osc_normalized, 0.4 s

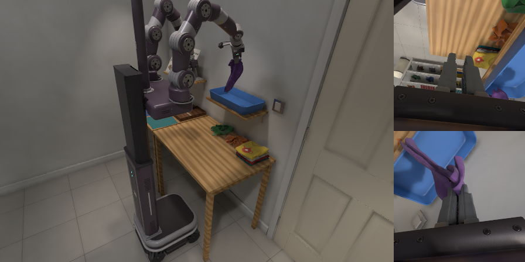R 521 -64 652, 47 40 -78, 36 72 59, 7. L 331 141 508, 0 -31 -95, 100 0 0, 14. Base. Camera -447 -1107 951, 48 72 -50, 84 -54 2

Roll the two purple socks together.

[-0.024, 0.000, 0.040, 0.248, 0.107, -0.231, 0.86, 0.000, 0.000, 0.000, 0.000, 0.000, 0.000, 0.69, 0.000, 0.000, 0.000]
